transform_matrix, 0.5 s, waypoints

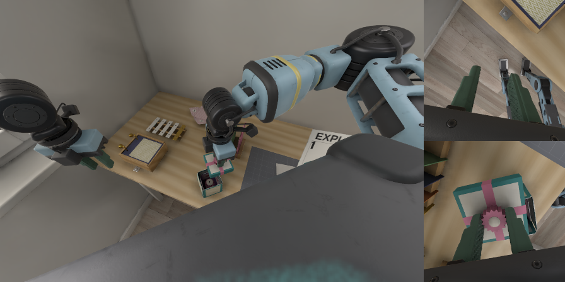R 364 -134 956, -1 0 -100, -100 6 1, 29. L 449 196 1002, 0 -1 -100, -26 -96 1, 36. Base. Head -22 53. Camera 153 -27 1363, 56 -22 -80, -37 -93 0
right matrix: -0.061 -0.998 -0.007 0.364 -0.998 0.061 0.000 -0.134 0.000 0.007 -1.000 0.956; gripper: 0.029
left matrix: 0.964 -0.264 0.003 0.449 -0.264 -0.964 -0.007 0.196 0.005 0.006 -1.000 1.002; gripper: 0.036
base: 0.000 0.000 0.000
head: -0.379 0.919

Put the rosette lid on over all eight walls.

right matrix: -0.016 -1.000 -0.006 0.380 -1.000 0.016 0.006 -0.098 -0.006 0.006 -1.000 0.949; gripper: 0.025
left matrix: 0.964 -0.264 0.003 0.448 -0.264 -0.964 -0.008 0.195 0.005 0.007 -1.000 1.002
head: -0.377 0.917
